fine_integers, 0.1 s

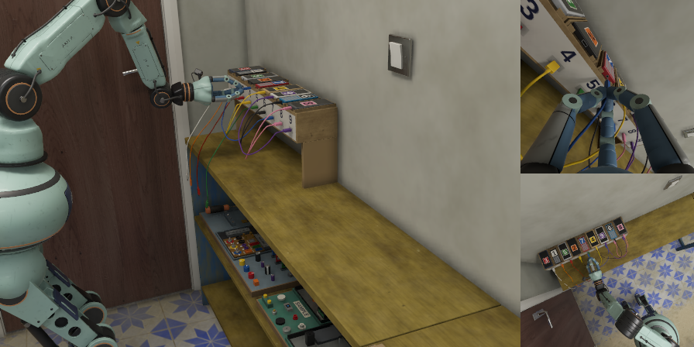R 654 157 1003, 99 -15 -6, -10 -87 48, 0, tips 0 -8 148, 6 2 147, -7 5 149. Base. Camera -34 -1595 1460, 37 85 -37, 91 -41 -5
65363,15651,100331,19819,3581,17961,0,0,-806,14816,570,193,14733,-737,452,14868,0,0,0

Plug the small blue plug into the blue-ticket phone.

65811,15638,100334,19788,3593,17973,0,0,152,14339,-374,-243,14222,428,-263,14172,1,-14,0
